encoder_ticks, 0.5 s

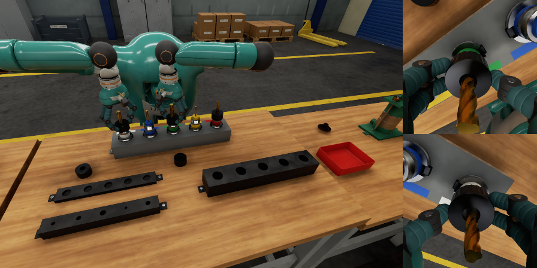R joints 120 78 -72 133 -68 89 -39, 351 -169 128, 0 0 -100, 52 -86 0, 38, tips 0 -28 145, 12 27 146, -12 28 146. L joints 123 45 -70 118 -72 92 -26, 351 8 127, -1 0 -100, -61 -80 0, 38, tips 0 27 145, 12 -27 146, -12 -28 146. Torso joints 408. Base. Camera 969 -61 549, -74 22 -63, 26 96 3
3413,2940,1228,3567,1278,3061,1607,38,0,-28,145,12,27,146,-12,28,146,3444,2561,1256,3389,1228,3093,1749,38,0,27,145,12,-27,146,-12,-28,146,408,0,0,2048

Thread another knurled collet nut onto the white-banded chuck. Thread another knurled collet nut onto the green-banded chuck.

3468,2951,1159,3563,1286,3031,2275,23,0,1,133,12,4,138,-12,3,138,3396,2541,1317,3390,1205,3148,1090,23,0,0,134,12,-5,139,-12,-4,139,408,0,0,2048
